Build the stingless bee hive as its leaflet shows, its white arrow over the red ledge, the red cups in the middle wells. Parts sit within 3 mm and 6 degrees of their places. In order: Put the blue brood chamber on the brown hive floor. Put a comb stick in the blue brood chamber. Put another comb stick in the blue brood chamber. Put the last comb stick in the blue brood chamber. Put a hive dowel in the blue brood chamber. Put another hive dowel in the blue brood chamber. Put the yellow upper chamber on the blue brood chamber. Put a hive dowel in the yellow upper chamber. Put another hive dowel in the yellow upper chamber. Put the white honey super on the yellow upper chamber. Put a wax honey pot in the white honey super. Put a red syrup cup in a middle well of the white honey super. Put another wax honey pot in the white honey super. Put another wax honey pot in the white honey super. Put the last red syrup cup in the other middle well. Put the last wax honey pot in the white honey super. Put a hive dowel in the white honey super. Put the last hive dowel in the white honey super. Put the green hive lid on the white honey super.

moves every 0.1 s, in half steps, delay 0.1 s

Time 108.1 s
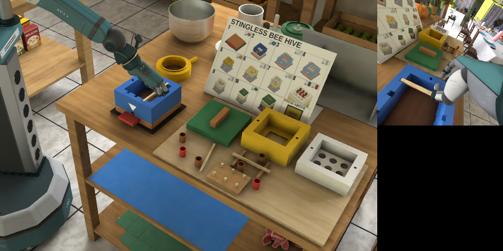C541 R481732554520594527576503435009t518530607i518564608m507543573e369647578

R502500463
R503500475498502499500
R500500487
hold
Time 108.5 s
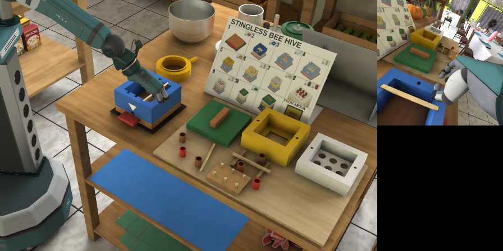C541 R482732548522594526574501433009t518530607i518564608m507543574e369649576

hold
hold
hold
B505500503
R500500500 B512500509
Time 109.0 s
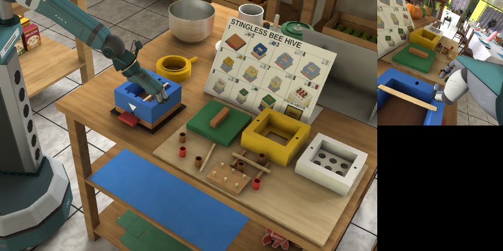C541 R482732547522594526574501433009t518530607i518564608m507543574e369649575

B522500517
B531501525
R500500500 B540501532
B547502537
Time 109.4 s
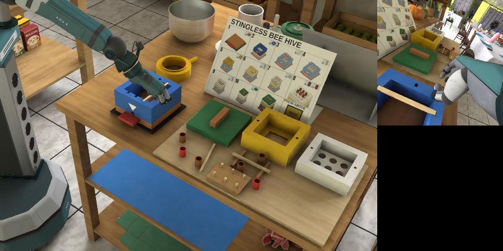C541 R485732548520594527578501437009t518530607i518564608m507543574e371649568

R500500500 B554502541
B561503546
B566503549
B570503552
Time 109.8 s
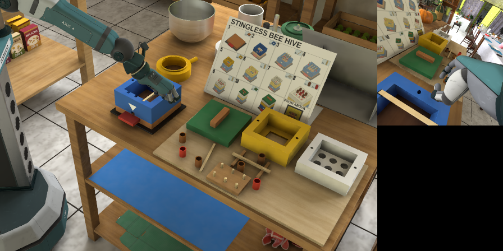C541 R492732549517594529585501447009t518530607i518564608m507543574e377649554

R500500500 B572503553
B574504555
B573504556
B572504554
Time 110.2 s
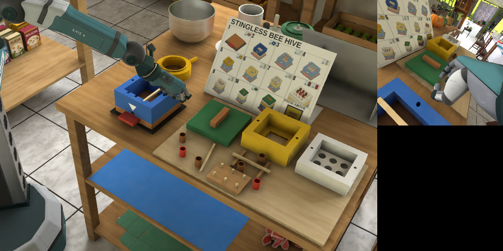C541 R500732550512594531592501461009t518530607i518564608m507543574e385649538

B570504551
B567503549
B562503545
B557503542
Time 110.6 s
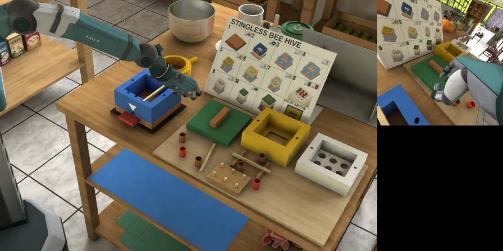C541 R507732553507594533597501475009t518530607i518564608m507543574e396649524

B550502537
B542502530
B534501525
R499498502 B525501519
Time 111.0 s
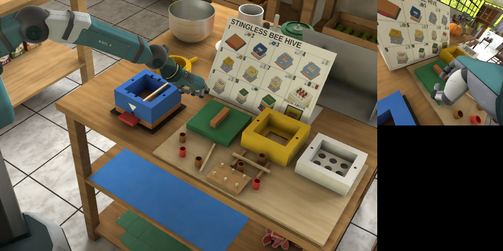C541 R512732556504594534599501485009t518530607i518564608m507543574e404649516

R501498498 B516501511
hold
hold
hold
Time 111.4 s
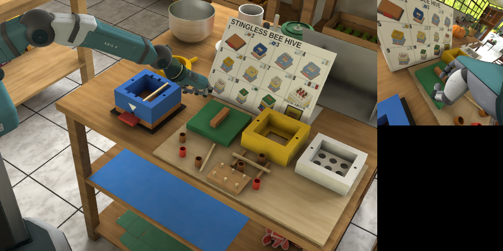C541 R514732555503594534599501488009t518530607i518564608m507543574e406649514

hold
hold
hold
hold
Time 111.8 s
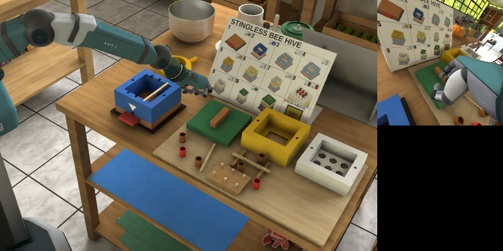C541 R514732556503594534599501488009t518530607i518564608m507543574e406649514

R502504487500502500500 B500500500
R505512471500504500500
R509520453500506500500
R511526441500510500500
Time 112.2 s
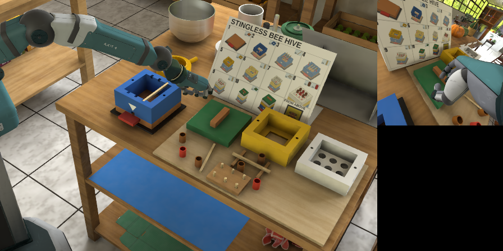C541 R515734552504594533599501486009t518530607i518564608m507543574e406650512

R515530423500512500500
R517534410501514498500
R518538404501514498500
R518540404501514498500
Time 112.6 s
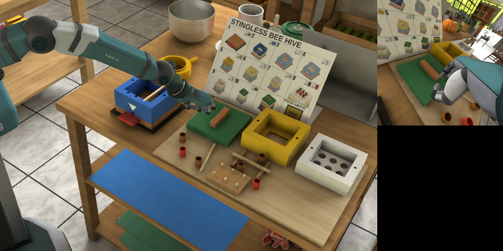C541 R518740536507594533597501477009t518530607i518564608m507543574e409652505

R519540405500514500500
R519536407500514500500
R516534417500512500500
R513532428501510498500
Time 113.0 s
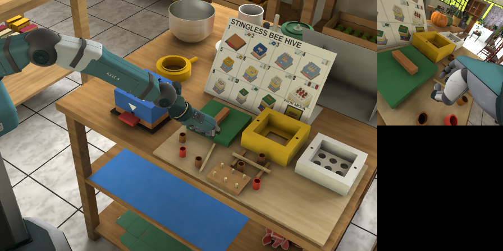C541 R522748517510594533595501468009t518530607i518564608m507543574e412658498

R510534447501508498500
R507534463
R503530479500502500500
R502524487
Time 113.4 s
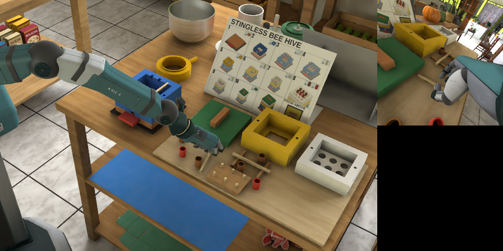C541 R524755508513594532593500463009t518530607i518564608m507543574e413663494

hold
R499504497
hold
R498500499500500500500
hold
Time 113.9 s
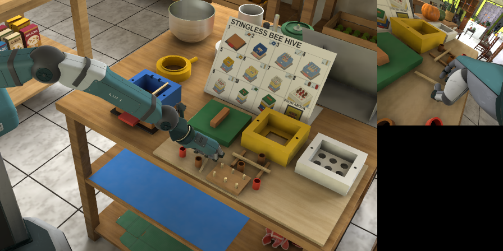C541 R524758507513594532593500463009t518530607i518564608m507543574e414665494

R500504500
R500510500
R500512500
R500510500
R500510500
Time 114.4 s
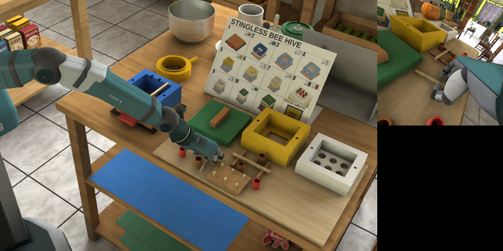C541 R524760507513594532593500463009t518530607i518564608m507543574e414666494

R500512500
R500510500
R500508500
R500508500
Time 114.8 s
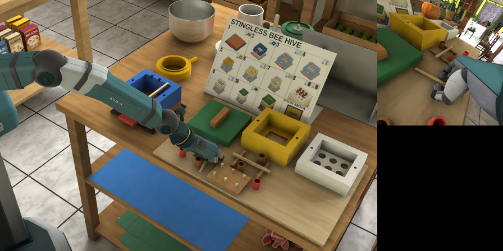C541 R524762507513594532593500463009t518530606i518564608m507543574e414668494

R500510500
R500500500t499500500
hold
hold
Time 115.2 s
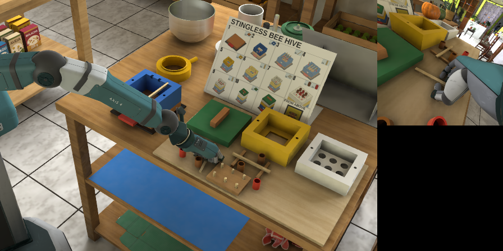C541 R524762507512594532593500463008t518530606i518564607m507543574e414668494

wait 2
Rt500499501
Rt500504501i500495501
hold
Rt500504500i500495500
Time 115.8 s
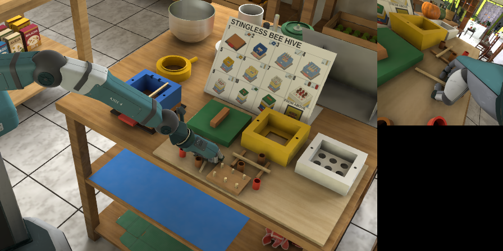C541 R524762507513594532593500463006t518532607i518562608m507543574e414668494

Rt500503500i501494500
hold
Rt500502500i501495500
Rt500498499i500499499
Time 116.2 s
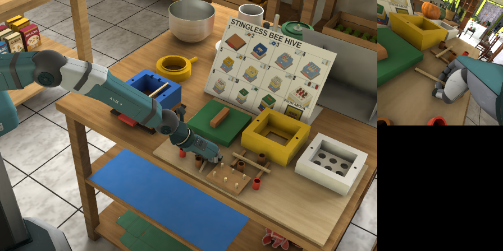C541 R524761507513594532593500463000t518535607i519556608m507543574e414668494

Rt500500498i500498498m500500499
Rm500500497
Rt500502499i500498499
Rm500500497
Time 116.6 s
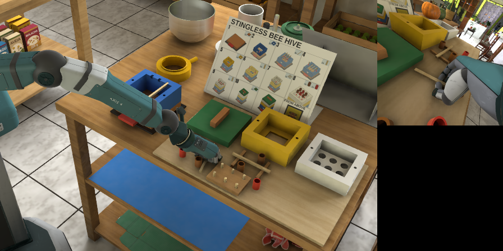C541 R524762507513594532593500463000t518535605i519555607m507543572e414668494

Rt500501500i500498500m500500497
Rm500500497
hold
R500496500
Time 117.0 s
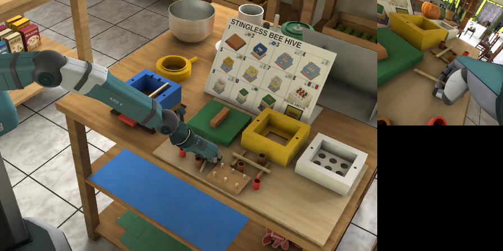C541 R524762507513594532593500463000t518535606i519555608m507544569e414668494

R500488500
R498480499
R498474499
R500468500
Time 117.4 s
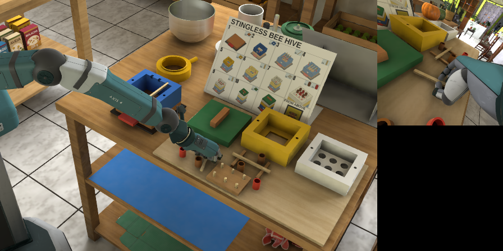C541 R524759507513594532593500463000t518535606i519555608m507543568e414665494

R499460502
R497454507500498500500
R495446515
R491448533500494500500
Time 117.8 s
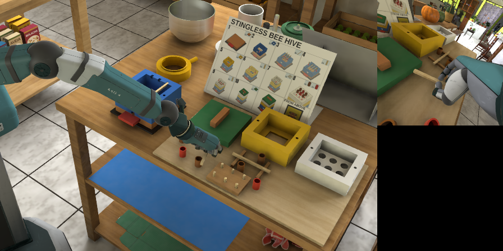C541 R524750508513594532593500463000t518535606i519555608m507543568e412658495

R486454551500492500500
R481456566499490502500
R479456572499490502500
R480458568500490500500
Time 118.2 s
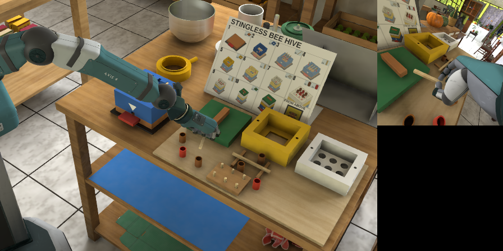C541 R521741519511594532595500469000t518535606i519555608m507543568e409650500

R481464562500490500500
R484470552500492500500
R487476540501494503500
R491482531
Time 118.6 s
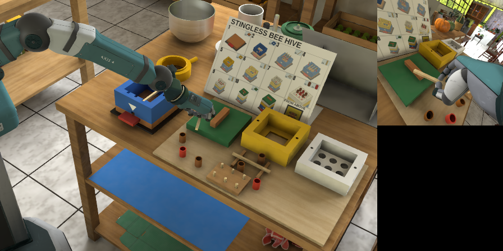C541 R517734530509594533597500475000t518535606i519555608m507543568e406645504

R496488522500496500500t500502500i500497499
R497494512
hold
hold
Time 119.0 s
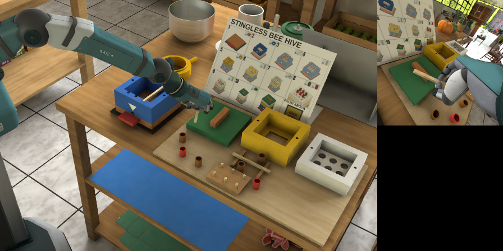C541 R516732534508594533597500477000t518535606i519554608m507543568e406644505

hold
B498500499
B492500496
B483500492
B474500488
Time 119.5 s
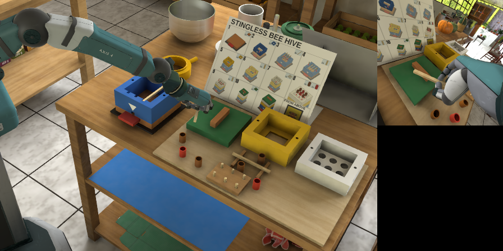C541 R516732534508594533597500476000t518535606i519554608m507543568e404644507

B465500484
B457501479
B449501475
B443501473
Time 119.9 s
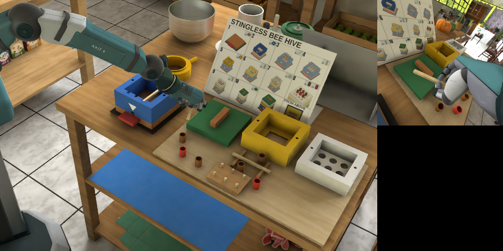C541 R509732537510594533596500471000t518535606i519554608m507543568e396644516

B437502471
R500500500 B433502467
R499500497 B430502467
B427502466
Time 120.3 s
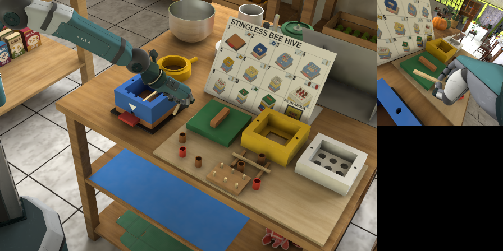C541 R499732544512594532593500463000t518535606i519554608m507543568e384644534

B425502464
B426503464
B428502465
B430502467
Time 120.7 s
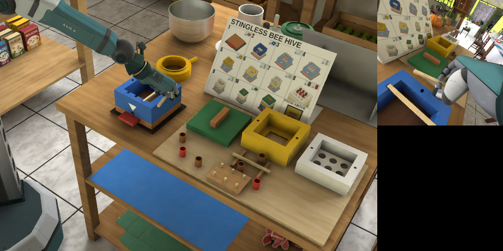C541 R487732552516594530588500453000t518535606i519554608m507543568e372644554

B433502469
B438502469
B444502474
B451501477
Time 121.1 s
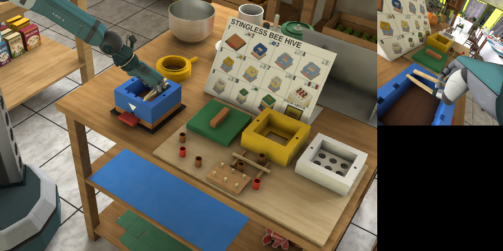C541 R478732561518594529584500446000t518535606i519554608m507543568e363644572

B458501481
B466501485
R500500500 B475501488
B485500493
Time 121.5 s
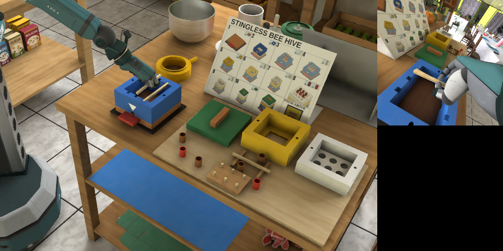C541 R473732566520594528581500441000t518535606i519554608m507543568e360644583

B493500497
R501500498
hold
hold
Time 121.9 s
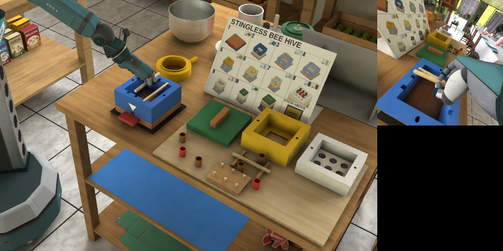C541 R472732568520594528580500441000t518535606i519554608m507543568e359644584

hold
R498508504503502499500 B500500500
R498518508504504500500
R497522510506506501500
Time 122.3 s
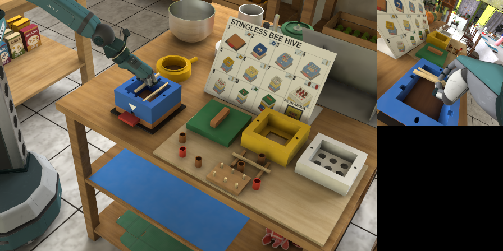C541 R472733568520594528580501440000t518535606i519554608m507543568e360645584

R500516509504506500500
R500508504
hold
R497500501500500500500
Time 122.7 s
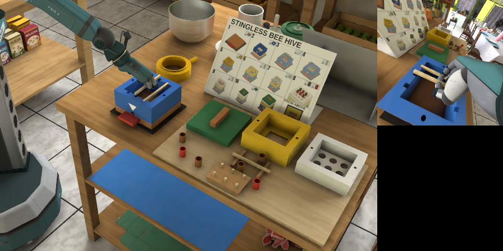C541 R472736570521593531578503438000t518535606i519554608m507543568e360646585

hold
R500500500
hold
hold
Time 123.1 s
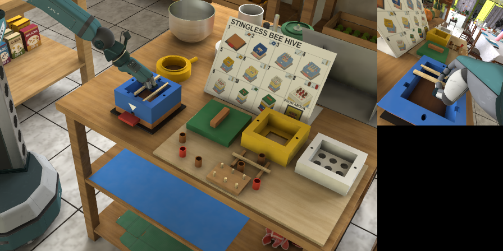C541 R472736570521593531578503438000t518535606i519554608m507543568e360646585

R500500500501502503500
R500502500504502506500
R502504501504502506500
R500504500503502504500
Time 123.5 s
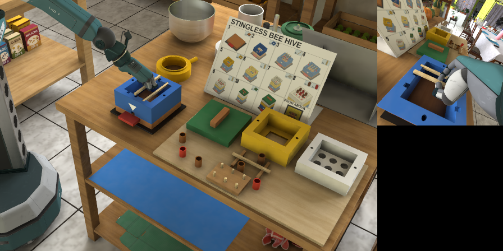C541 R472736570519593532577506437000t518535606i519554608m507543568e361647585

R500500500
hold
hold
hold
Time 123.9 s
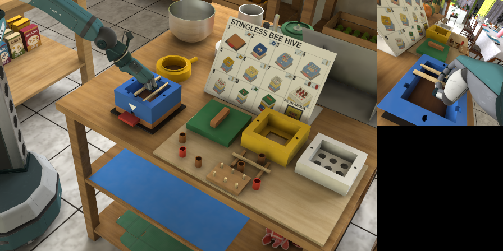C541 R472737570518593532577507436000t518535606i519554608m507543568e361648585

R500502500501500503500
R500504500
R500506500
R500508500
R500508500
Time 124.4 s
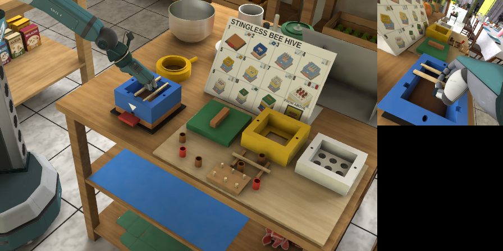C541 R472738570517593533577508436000t518535606i519554608m507543568e361649585

R500508500
R498508499
R498508499
R498508499
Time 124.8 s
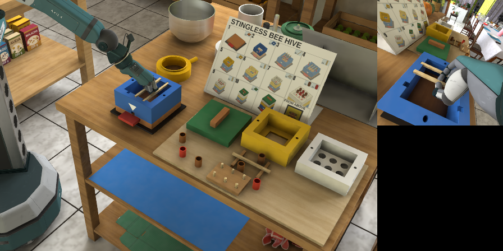C541 R472739570517593533577508436000t518535606i519554608m507543568e362650584

R500506500
hold
hold
R500500500500500500500
hold
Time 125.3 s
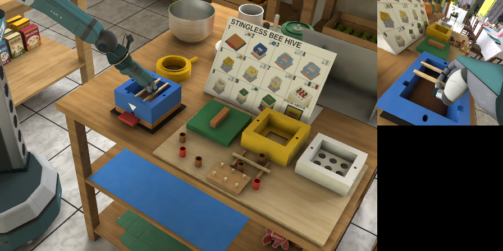C541 R472740570518593532577507437000t518535607i519554608m507543568e362650584

hold
hold
R500500500500500500500
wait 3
Rt500501500
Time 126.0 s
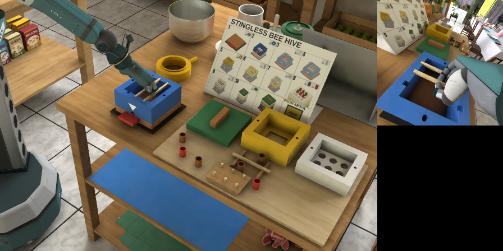C541 R472739570518593532577507437000t518535607i519554608m507543568e361649584

Ri500499500
Rt500499500i500501500
Rt500497500i499504500
Rt500495500i499505500
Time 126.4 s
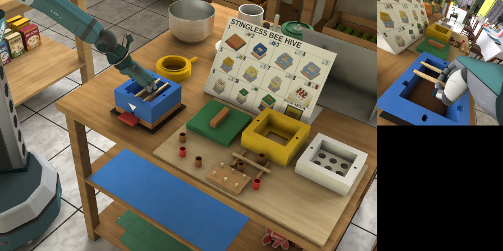C541 R472739570518593532577507437001t518533607i519554608m507543568e361649584

hold
Rt500499500i499505501
Rt500502500i499505501
Ri499506501
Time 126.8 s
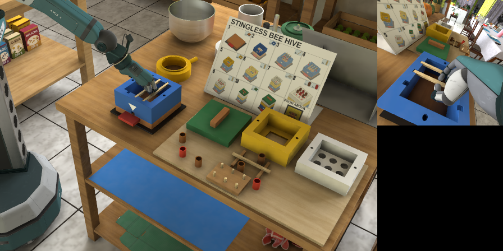C541 R472739570518593532577507437005t518530607i519556607m507543568e361649584

R502498501501500503500
R502494501i499506502
R502484501i499506502
R502474501
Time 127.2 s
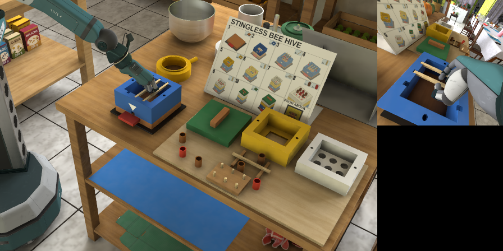C541 R472738570517593532577508437006t518532607i518561608m507543568e361649584

R502464501m500500502
R502462501i500500499m500500504
R500468500t500501499i500499499m500500505
R499478502
